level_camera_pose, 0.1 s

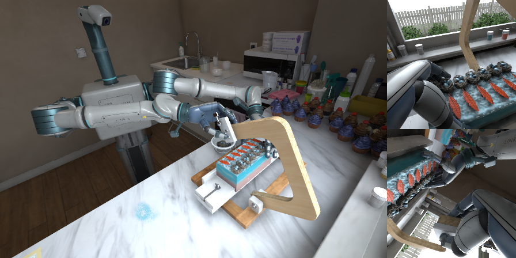R 79 310 461, 62 24 -75, 77 -1 63, 26, tips 15 25 121, 21 66 123, 4 67 123, -12 67 119, -28 60 108. L 187 442 529, -37 83 -42, -63 10 77, 91, tips 14 8 122, 21 -102 119, 4 -94 123, -13 -111 116, -29 -104 97. Camera 1453, -5 53 85, 100 9 0
R520578365562524425577499563026t500500500i500500500m500500500r500500500l500500500 L547610382463583458437510577091t500500500i500500500m500500500r500500500l500500500

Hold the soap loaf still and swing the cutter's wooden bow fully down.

R515582369563512423577499563011t503523492i499484496m499494498r500497499 L546611382463583458437511577076t502474502i500511503m501509500r500503501l500502501
